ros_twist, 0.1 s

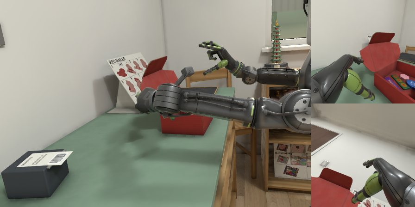R 472 -156 1017, 89 44 -7, 7 0 100, 96, tips 15 -12 123, 24 106 124, 6 106 125, -10 40 66, -21 39 60. L 561 191 903, 11 -73 -67, -87 25 -42, 96, tips 15 12 123, 23 -104 125, 6 -106 125, -10 -41 66, -22 -39 59. Base. Camera 244 954 1132, 38 -89 -25, -93 -37 -10

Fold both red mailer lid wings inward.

right_twist: {linear: {x: 0.000, y: 0.000, z: 0.000}, angular: {x: 0.00, y: 0.00, z: 0.00}}
right_gripper: {position: 0.096}
right_thumb: {thumb_x: 0.000, thumb_y: 0.000, thumb_z: 0.000}
right_index: {index_x: 0.000, index_y: 0.000, index_z: 0.000}
right_middle: {middle_x: 0.000, middle_y: 0.000, middle_z: 0.000}
right_ring: {ring_x: 0.000, ring_y: 0.000, ring_z: 0.000}
right_little: {little_x: 0.000, little_y: 0.000, little_z: 0.000}
left_twist: {linear: {x: 0.047, y: 0.018, z: -0.038}, angular: {x: -0.41, y: 0.22, z: 0.55}}
left_gripper: {position: 0.096}
left_thumb: {thumb_x: 0.000, thumb_y: 0.000, thumb_z: 0.000}
left_index: {index_x: 0.000, index_y: 0.000, index_z: 0.000}
left_middle: {middle_x: 0.000, middle_y: 0.000, middle_z: 0.000}
left_ring: {ring_x: 0.000, ring_y: 0.000, ring_z: 0.000}
left_little: {little_x: 0.000, little_y: 0.000, little_z: 0.000}
cmd_vel: {linear: {x: 0.000, y: 0.000}, angular: {z: 0.00}}
